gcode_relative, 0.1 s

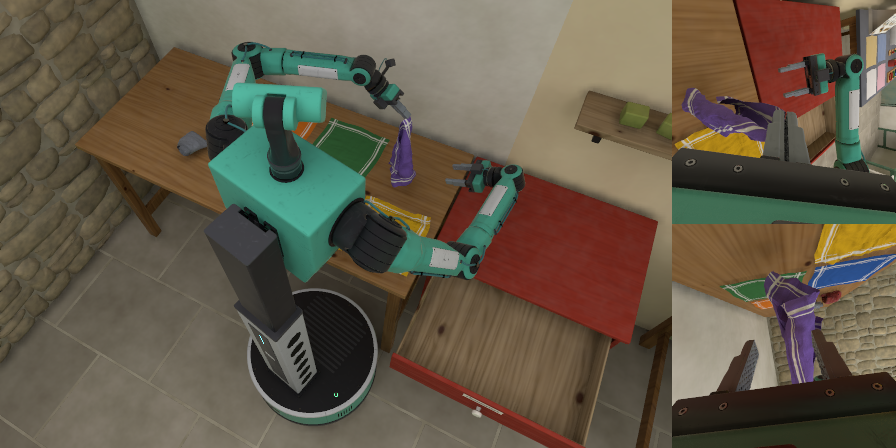R 645 -169 995, -19 89 -41, -98 -21 0, 59. L 607 26 1198, 26 -66 -70, -22 -75 63, 2. Base. Camera -387 -556 2385, 38 36 -85, 64 -77 -4

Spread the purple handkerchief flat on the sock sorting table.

T1 G91 G1 X-1.2 Y1.7 Z-1.3 A0.2 B0.1 C0.0 S59.5
T2 G91 G1 X0.4 Y-0.7 Z-0.2 A1.0 B-1.1 C-2.2 S0.0
